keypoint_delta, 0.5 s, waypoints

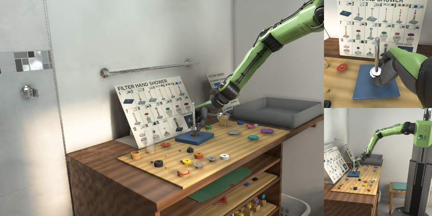R 127 361 1245, -43 86 -27, -52 0 85, 21, tips 14 21 124, 16 71 125, 6 44 67, -10 41 59. Base. Camera 427, -1 21 98, 100 6 0

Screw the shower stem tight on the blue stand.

R519508453437485600489485582t504529491i504472491m500501496r500502497 B500500500
